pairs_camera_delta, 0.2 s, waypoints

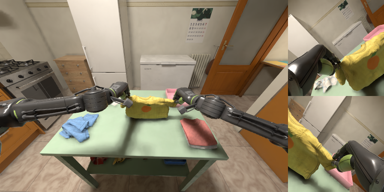R 184 24 560, -13 38 92, -22 -91 34, 0, tips 15 37 124, 21 51 126, 2 48 125, -13 47 122, -28 49 109. L -92 -1 526, 14 39 91, -23 91 -36, 0, tips 14 -40 124, 22 -52 126, 2 -47 123, -13 -47 122, -28 -49 109. Base. Camera 1308, 0 -81 -58

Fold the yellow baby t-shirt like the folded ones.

R: position x=+0 y=+0 z=-1 rotation rx=+0.3 ry=-0.1 rz=+0.1 thumb thumb_x=+5 thumb_y=+40 thumb_z=-23 index index_x=-3 index_y=-25 index_z=-14 middle middle_x=+3 middle_y=-11 middle_z=-7 ring ring_x=+0 ring_y=+0 ring_z=+0 little little_x=+0 little_y=+0 little_z=+0 | L: position x=+0 y=+0 z=-1 thumb thumb_x=+6 thumb_y=-37 thumb_z=-23 index index_x=-4 index_y=+27 index_z=-14 middle middle_x=+2 middle_y=+8 middle_z=-5 little little_x=+0 little_y=+0 little_z=+0 | base forward=+1 left=+0 turn_left=+0.0
